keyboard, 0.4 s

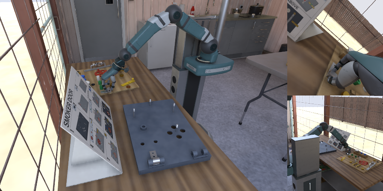R -209 552 952, 0 100 -2, -97 0 -26, 7, tips 15 31 124, 16 62 125, 7 44 68. Base. Camera 581, 1 53 85, 100 -1 0

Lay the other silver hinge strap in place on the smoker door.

> d8 r47 s1 x7 thumb 0 5 -2 index 1 -5 -2 middle 0 0 -3
